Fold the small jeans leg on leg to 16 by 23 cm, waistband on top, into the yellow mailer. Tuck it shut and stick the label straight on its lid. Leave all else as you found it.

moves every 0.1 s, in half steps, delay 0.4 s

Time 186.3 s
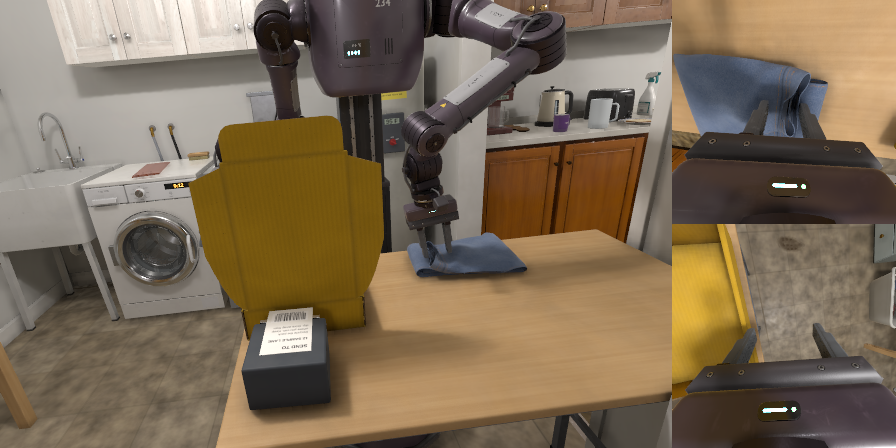C521 R425580438480593469402478499081e457531544 L544599451516599502401516500044e594490457

L478500502
L478500502
L478500504
L478500504
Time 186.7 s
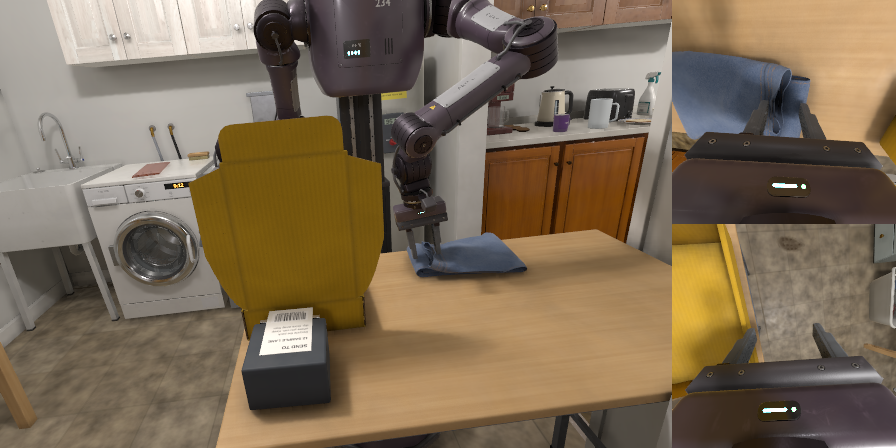C521 R425580438479593469402478499081e457531544 L538599452515599501401515500044e590492456

L478500502e478500496
L480500500500500500503e478498496
L484494500e484498496
L484490502500500500504e488496496
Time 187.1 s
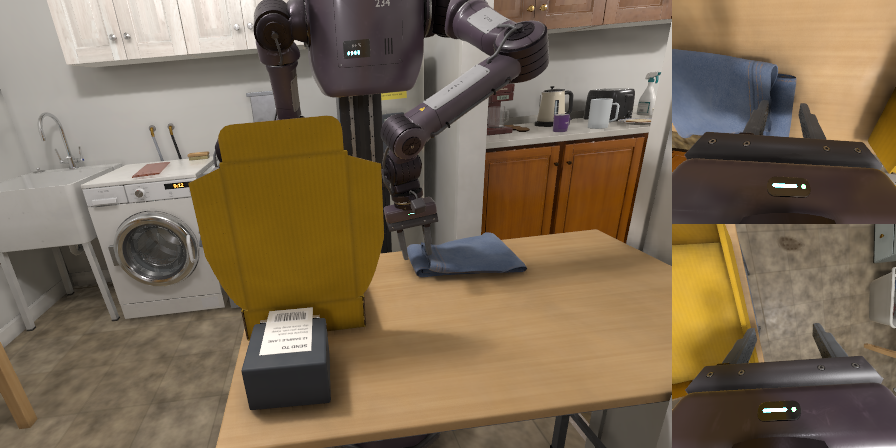C521 R425580438480593469402478499081e457531544 L533599452515599501401515500044e586493456

L484482500
L486474500500500500506
L488468502
L490468502
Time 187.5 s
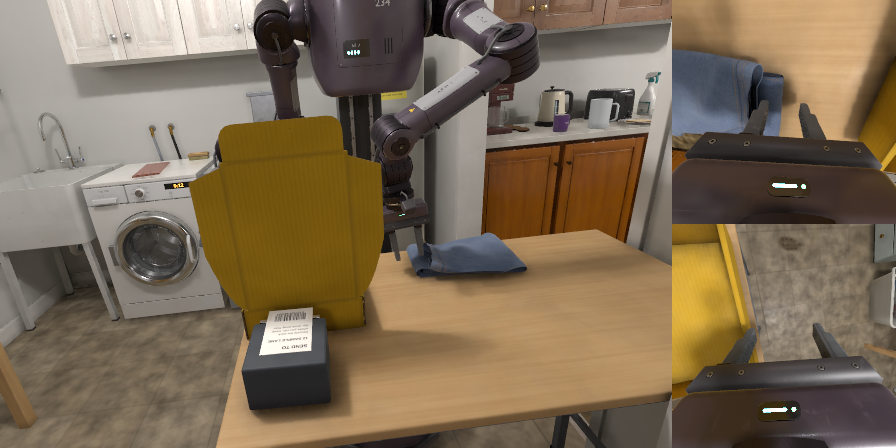C521 R425580438480593469402478499081e457531544 L528599452515599501401515500044e581493455

L494480500
hold
hold
hold
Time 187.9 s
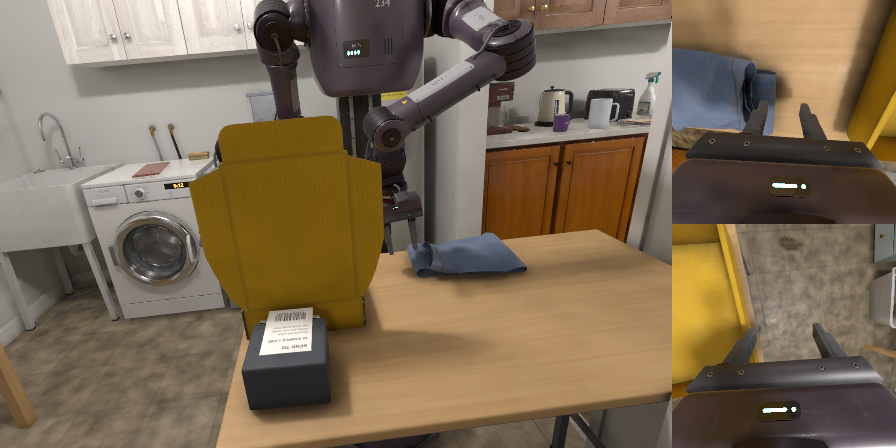C521 R425580438480593469402478499081e457531544 L525594451515599501401515500050e579491454

hold
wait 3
L504498504
hold
hold
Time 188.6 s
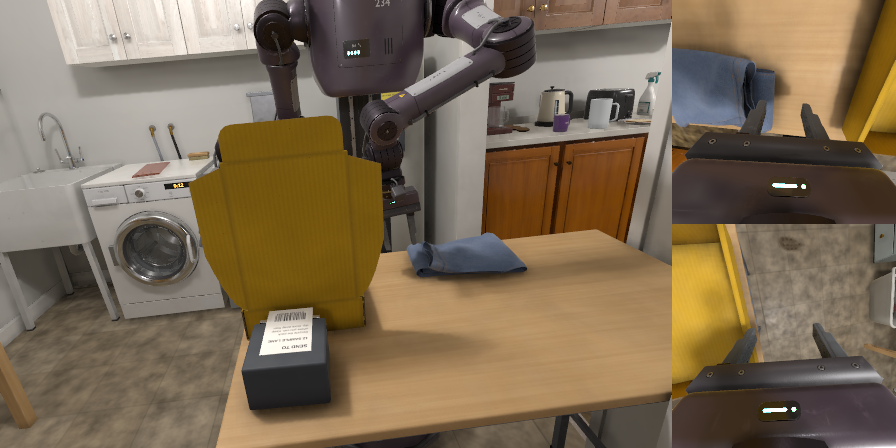C521 R425580438480593469402478499081e457531544 L524592451515599501401515500050e579490453

hold
L502500502
L504500502 B500499500
L508500502 B499498500
L510498500 B499496500
L510498500 B499495500
L512498500 B499494500
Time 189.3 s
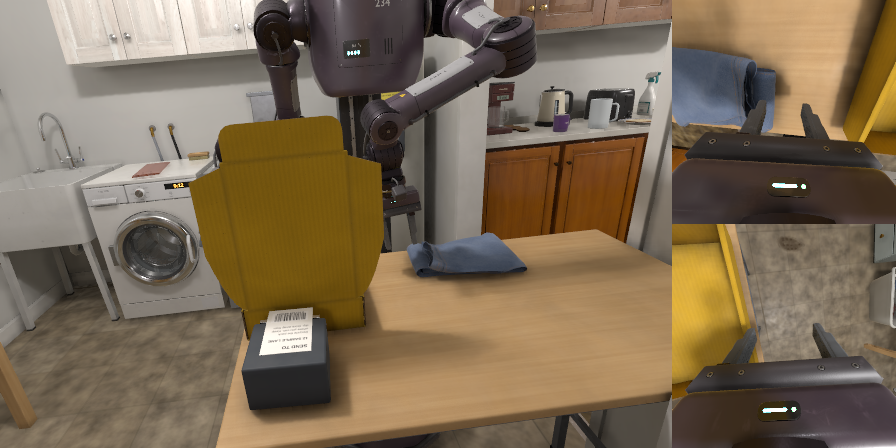C521 R425580438480593469402478499081e457531544 L524591451515599501401515500050e579490453

L516500500 B498493500
L518500500 B498492500
L520498500 B498491500
L522498500 B498490500
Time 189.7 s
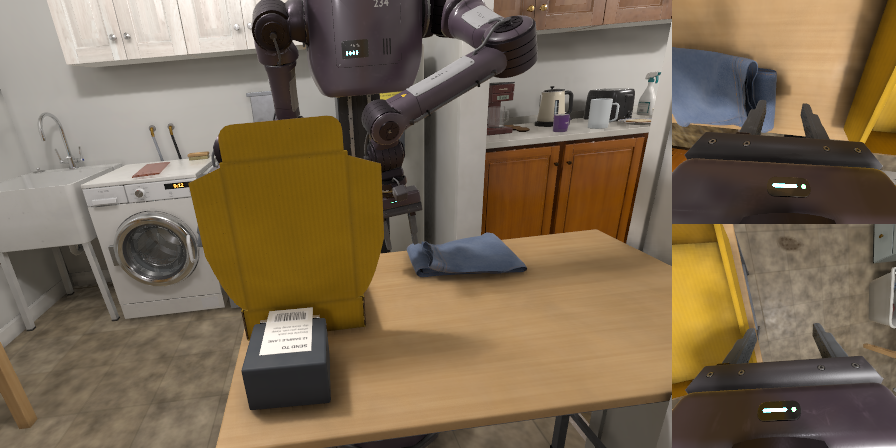C521 R423580439479593469402478499081e456531544 L525591451515599501401515500050e580490454

L524500498 B497489500
L524500498 B497488500
L526498498 B497487500
L528498498 B497487500
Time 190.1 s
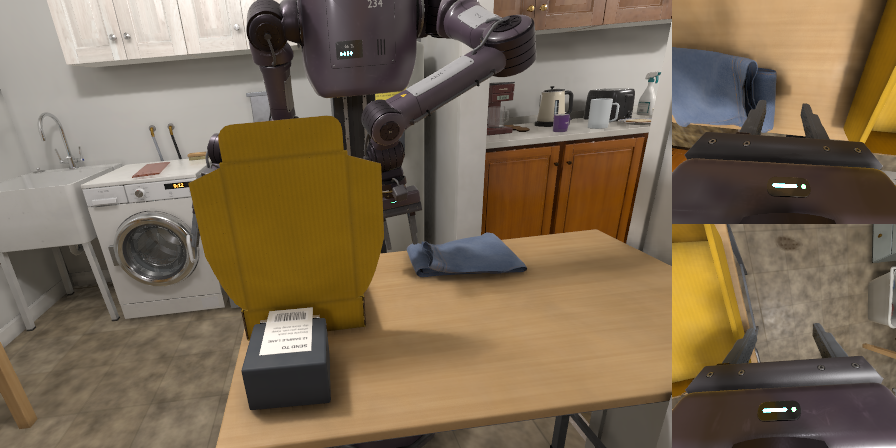C521 R420580439480593469402478499081e452531544 L525591451515599501401515500050e579490455

L530500498e526486502 B497486500
L532500498 B497485500
L534498498 B496485501
L534498498 B496485501
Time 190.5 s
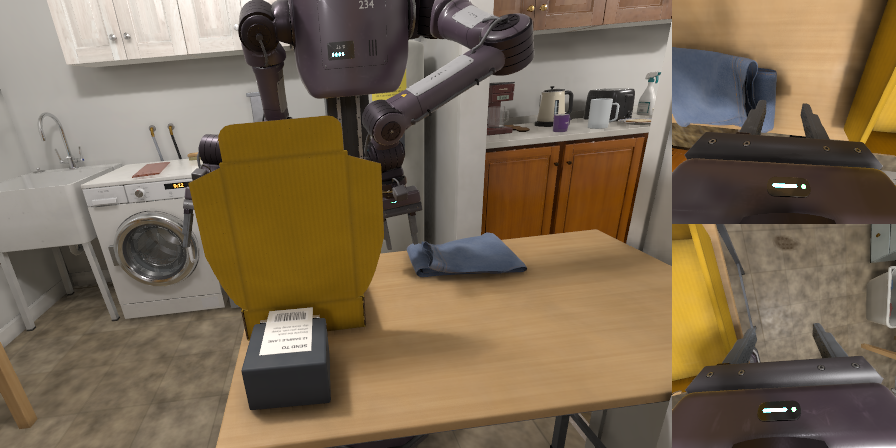C521 R415580440480593469402478499081e447531545 L525591451515599501401515499050e579489456

L534498499 B496484500
L534500499 B496483500
L534500499 B496484500
L534498497 B496484500
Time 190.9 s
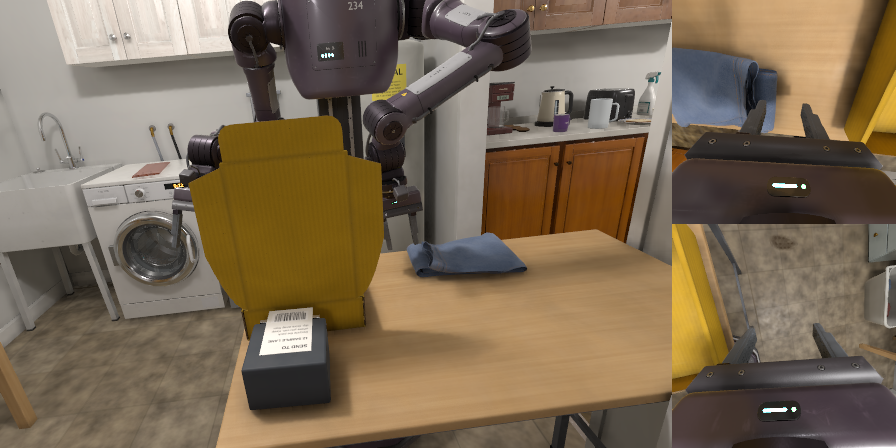C521 R408580440480593469402478499081e440531546 L525592451515599501401515499050e578487458

L534498497 B496484500
L536500499 B496484500
L534500499 B497484500
L532498499 B497484500
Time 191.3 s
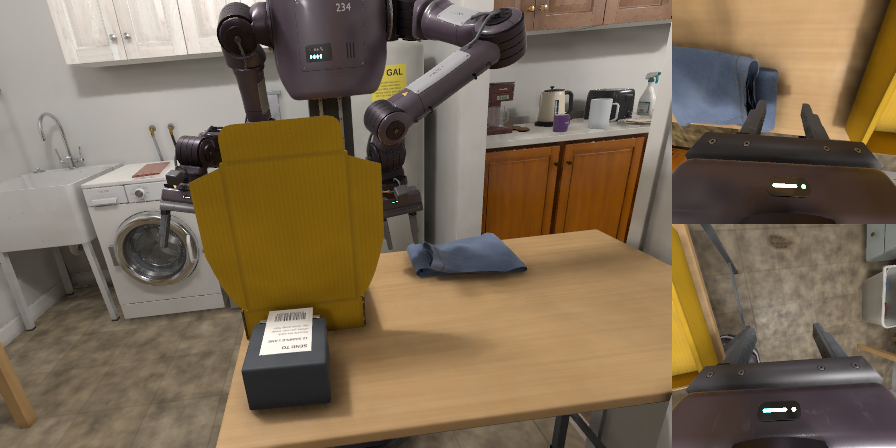C521 R401580442480593469402478499081e433531547 L525592452515599501401515499050e577485461

L532498499e522488510 B496484500
L532500499e520486508 B496485500
L530500498 B497486500
L528498498 B497487501
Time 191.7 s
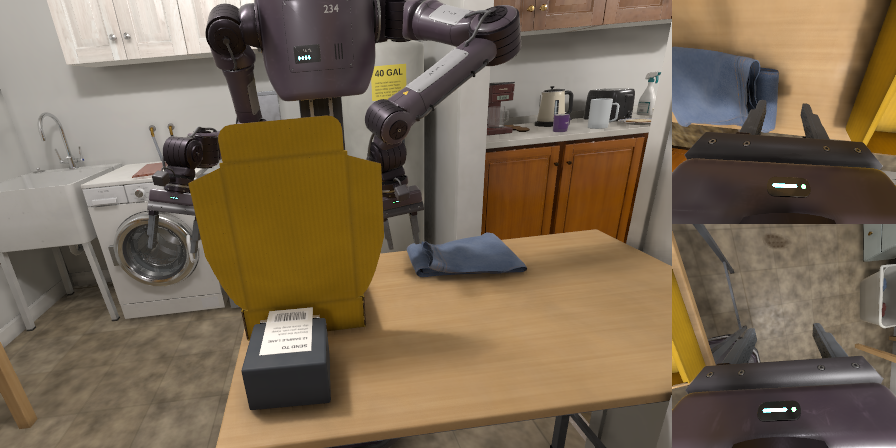C521 R394580442480593469402478499081e426531548 L526592452515599501401515499050e576484465

L528498498 B497487501
L526500498 B497488500
L524500500 B497489500
L522498500 B498489500
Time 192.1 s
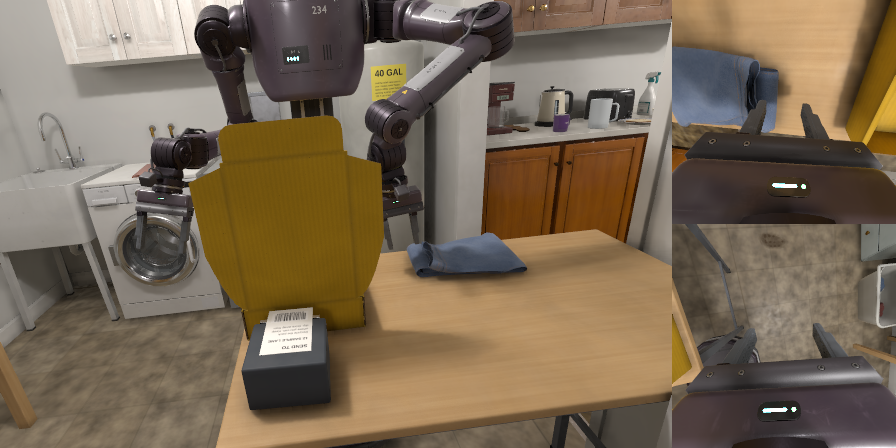C521 R387580443480593469402478499081e419531549 L526592452515599501401515499050e574481468

L520498500 B498490500
L516500498 B498491500
L516500498 B498493500
L514498500 B499494500
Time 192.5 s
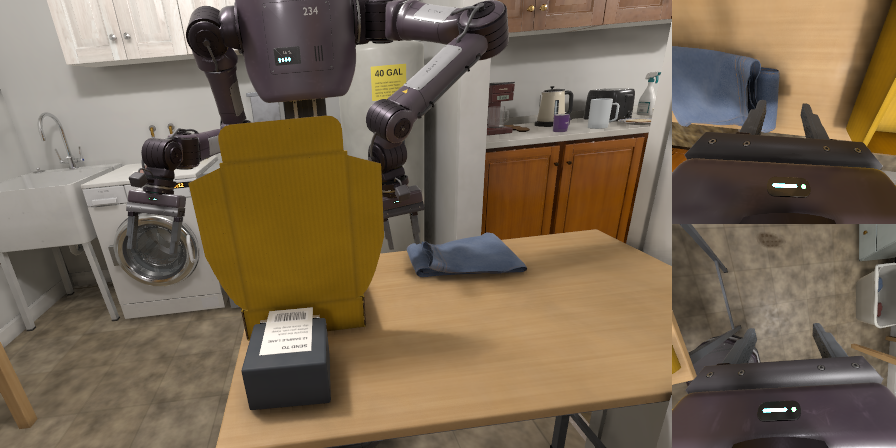C521 R382580444480593469402478499081e413531549 L526592452515599501401515499050e573480472

L512498500 B499495500
L510500500 B499496500
B499497500
L502498502
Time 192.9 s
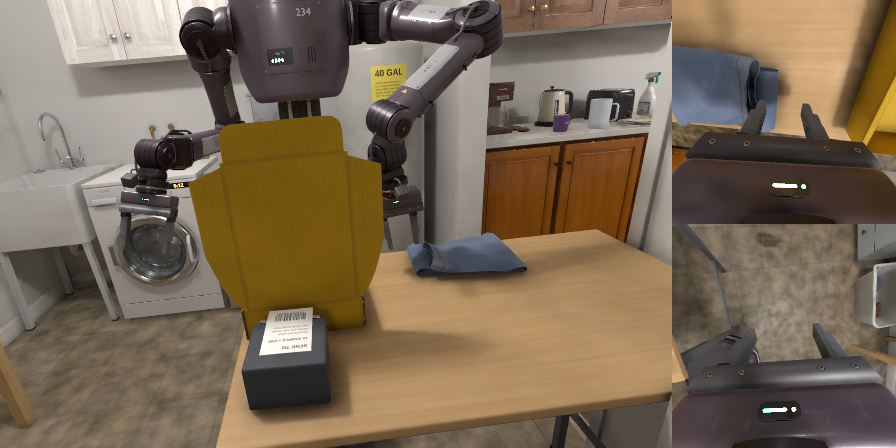C521 R377580444480593469402478499081e409531550 L526592452515599501401515499050e571479474

L502498502
hold
hold
hold
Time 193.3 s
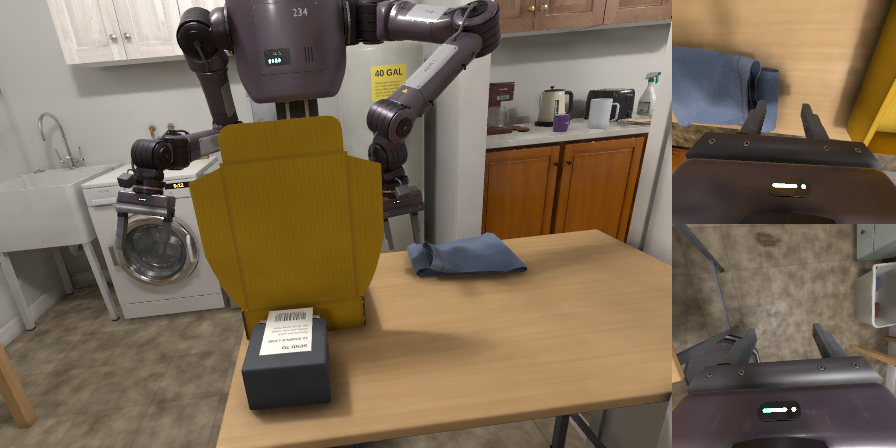C521 R376580445480593469402478499081e407531550 L526592452515599501401515499050e570479475

hold
hold
E511498
E532495
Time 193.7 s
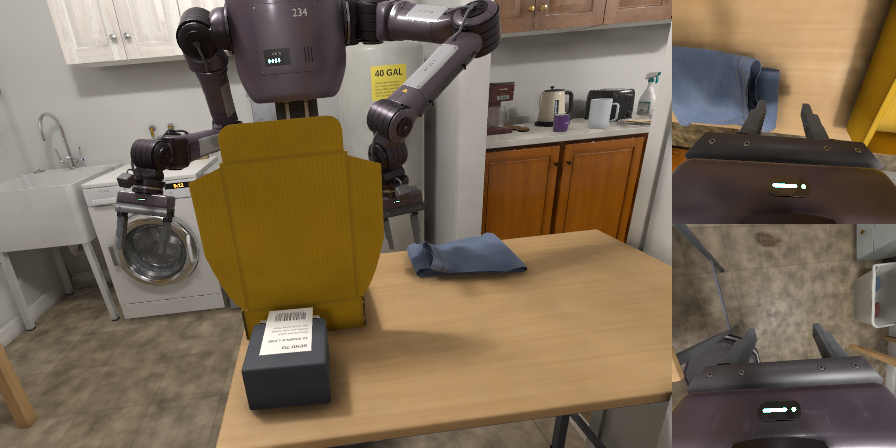C521 R376580445480593469402478499081e407531550 L526592452515599501401515499050e570479475

E550492
E552492
hold
hold
hold
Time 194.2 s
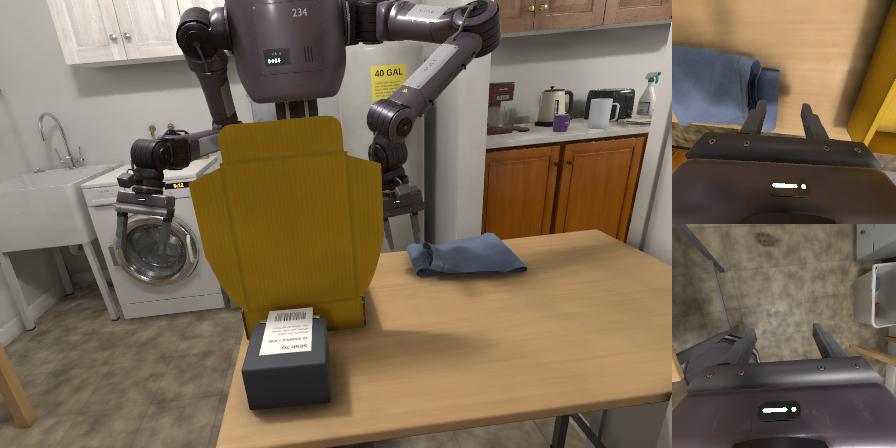C521 R376580445480593469402478499081e407531550 L526592452515599501401515499050e570479475

hold
hold
hold
hold
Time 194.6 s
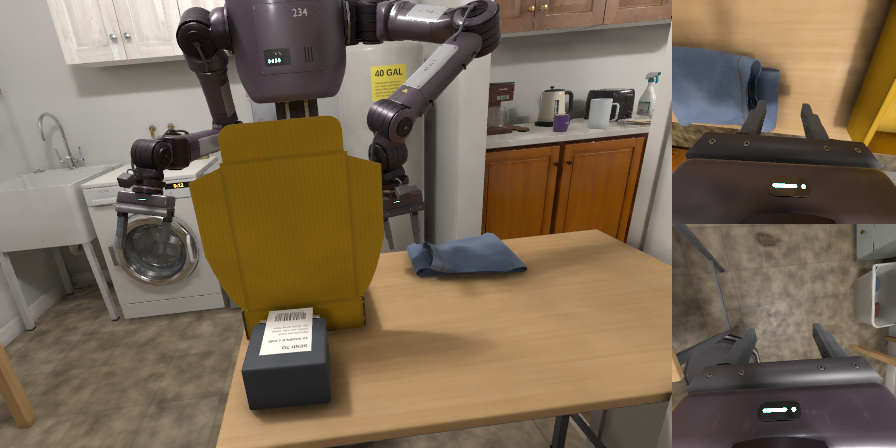C521 R376580445480593469402478499081e407531550 L526592452515599501401515499050e570479475

L511498507500500500513
L520498511500500502527
L524500512500498502500
L524500512500498502540
L524500512
L523500508500500502534
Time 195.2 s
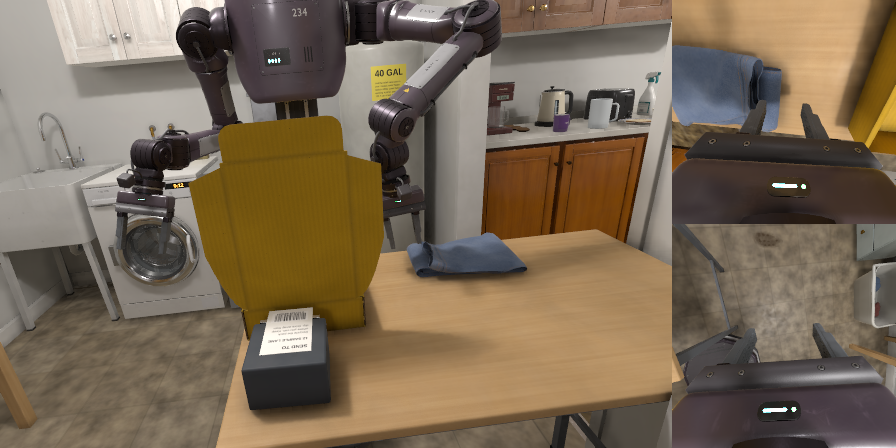C521 R376580445480593469402478499081e407531550 L528591453514599501401514499050e571479476

L521502505500498502500
L521504505
L525508506
L526516504
